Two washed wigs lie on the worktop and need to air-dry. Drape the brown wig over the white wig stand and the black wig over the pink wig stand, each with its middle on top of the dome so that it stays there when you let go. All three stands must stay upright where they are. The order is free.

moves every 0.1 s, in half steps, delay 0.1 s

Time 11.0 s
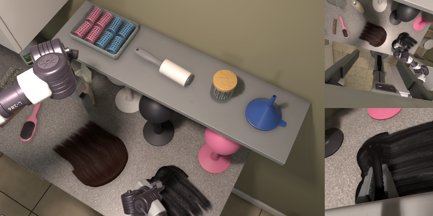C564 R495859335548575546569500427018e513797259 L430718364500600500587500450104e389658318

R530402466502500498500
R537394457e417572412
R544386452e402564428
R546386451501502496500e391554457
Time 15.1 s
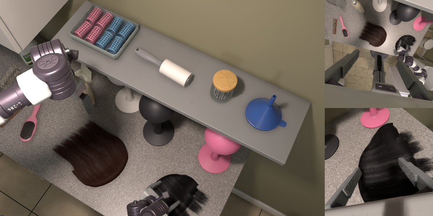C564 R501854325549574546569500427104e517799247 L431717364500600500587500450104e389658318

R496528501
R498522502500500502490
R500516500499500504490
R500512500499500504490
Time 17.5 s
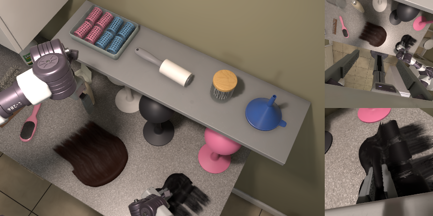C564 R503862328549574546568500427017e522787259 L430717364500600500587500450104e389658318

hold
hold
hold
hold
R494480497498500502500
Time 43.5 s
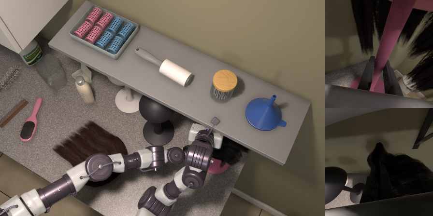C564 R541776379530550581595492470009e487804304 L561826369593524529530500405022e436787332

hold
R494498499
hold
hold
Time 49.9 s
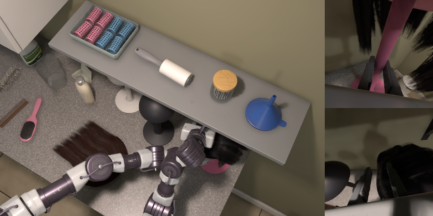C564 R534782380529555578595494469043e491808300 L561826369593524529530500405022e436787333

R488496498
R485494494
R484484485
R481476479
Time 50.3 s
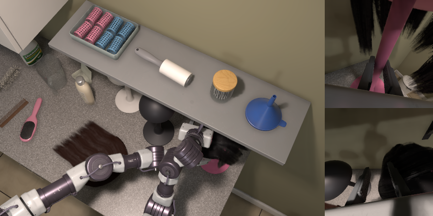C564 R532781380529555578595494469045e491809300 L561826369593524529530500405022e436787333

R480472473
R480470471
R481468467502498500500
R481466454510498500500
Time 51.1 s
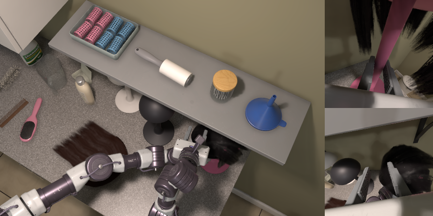C564 R527771365528544585596497471045e495813295 L561826369593524529530500405022e436787333

R484458406541494496500e453528503
R486464421535496497500e463518502
R489478452521498497500
hold
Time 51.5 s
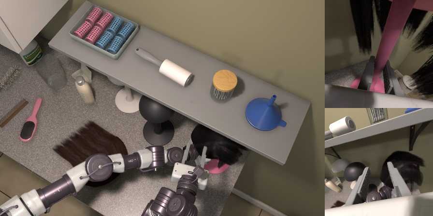C564 R525762347525518595597501474045e487819295 L561826369593524529530500405022e436787332

hold
hold
hold
hold
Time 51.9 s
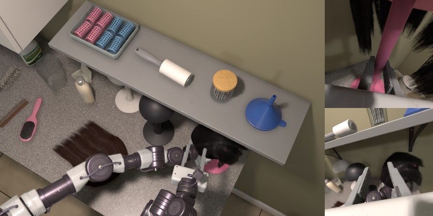C564 R524762346525517595597501474045e486819295 L561826369593524529530500405022e436787332

hold
hold
hold
R524504518494500501500
R553510539489502502500
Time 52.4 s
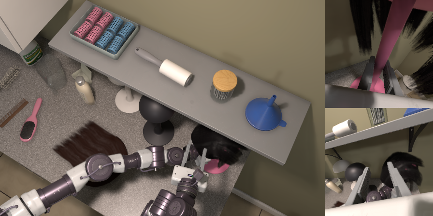C564 R525762346525517595597501474045e486819295 L561826369593524529530500405022e436787332

R571514554485504504500
R574514556485504504500
R573514554483504503500
R571514552483504503500
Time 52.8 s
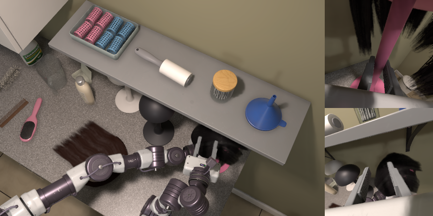C564 R536765355526526593596501473045e488813299 L561826369593524529530500405022e436787332

R562514546486504502500
R552514543488502502500
R537516536488502502500
R527518533487502504500
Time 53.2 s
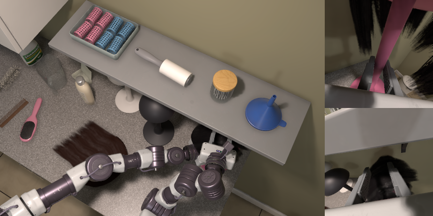C564 R549768364527535590596500471045e490803303 L561826369593524529530500405022e436787332

R526518530488502502500
R522516528489500502500
R513510518
hold
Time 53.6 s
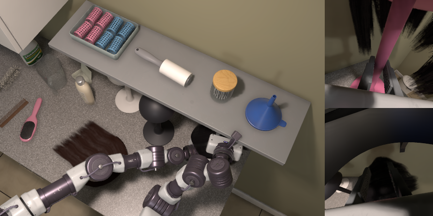C564 R555772371526543586596500471045e492798304 L561826369593524529530500405022e436787332

hold
hold
hold
hold
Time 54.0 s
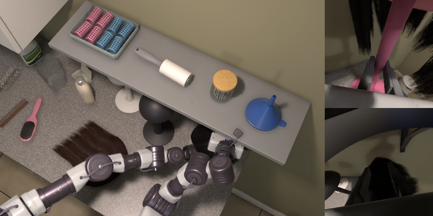C564 R556773372526544586596500471045e491797305 L561826369593524529530500405022e436787332

hold
hold
hold
R496500499
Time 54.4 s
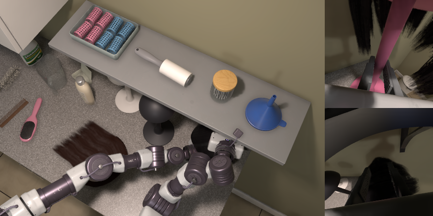C564 R556773372526544586596500471045e491797305 L561826369593524529530500405022e436787332

R496502499
R496506497
R496506497
R496506497
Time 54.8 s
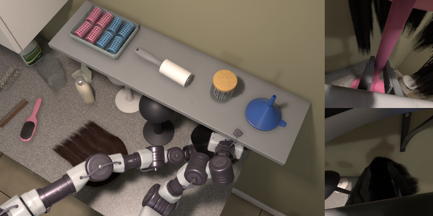C564 R556774372526544586596500471045e491798305 L561826369593524529530500405022e436787332

R496506497498500500500
R496506497
R496508497
R496508497
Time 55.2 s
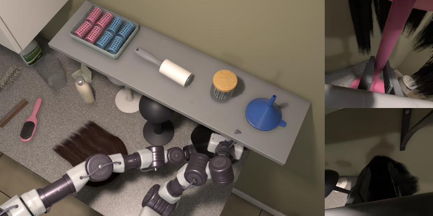C564 R556775372526544586596500471045e491798304 L561826369593524529530500405022e436787332

R496508497500502500500
R496496499500500500500
hold
hold
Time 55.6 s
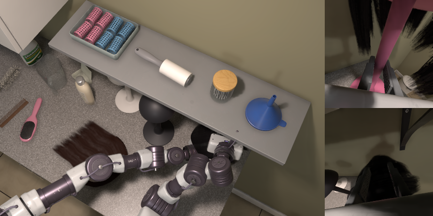C564 R556776371526544586596500471045e490799305 L561826369593524529530500405022e436787332

hold
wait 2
R503498496
R507498495
R513496494
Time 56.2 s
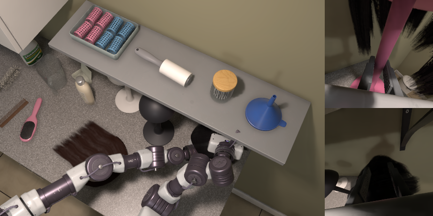C564 R556776371526544586596500471045e490799305 L561826369593524529530500405022e436787332

R515496492
R516496490
R516498490
R515498492
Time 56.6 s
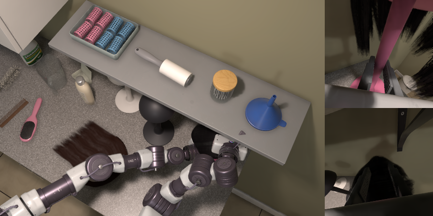C564 R560775370526544586596500471045e492797305 L561826368593524529530500405022e436787332

R515498494
R513498494
R511498492
R507498493
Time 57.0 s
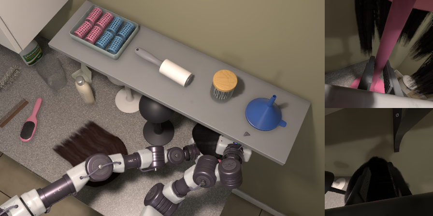C564 R563775370526544586596500471045e493795305 L561826369593524529530500405022e436787332

hold
hold
hold
hold
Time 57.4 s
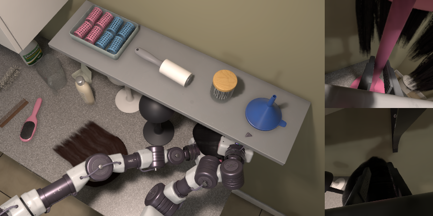C564 R564775369526544586596500471045e494794305 L561826369593524529530500405022e436787332

hold
hold
hold
hold
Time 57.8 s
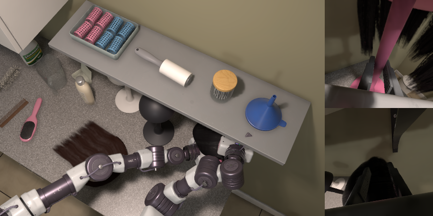C564 R564775369526544586596500471045e494794305 L561826369593524529530500405022e436787332

hold
hold
hold
hold
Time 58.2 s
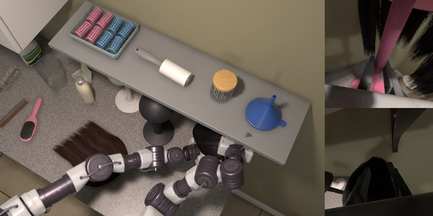C564 R564775369526544586596500471045e494794305 L561826369593524529530500405022e436787332

hold
hold
hold
hold
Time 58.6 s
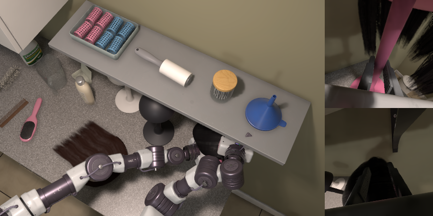C564 R564775369526544586596500471045e494794305 L561826369593524529530500405022e436787332

hold
hold
hold
hold
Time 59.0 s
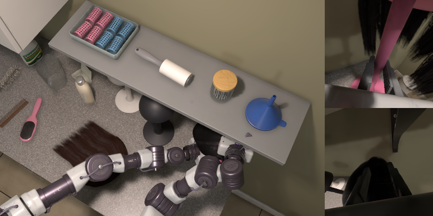C564 R564775369526544586596500471045e494794305 L561826369593524529530500405022e436787332

hold
hold
hold
hold
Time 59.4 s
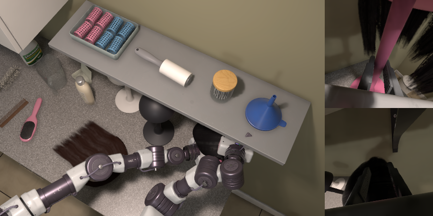C564 R564775369526544586596500471045e494794305 L561826369593524529530500405022e436787332

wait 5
R496494499
R496488497
R494480489502502498500
R491472478507502497500
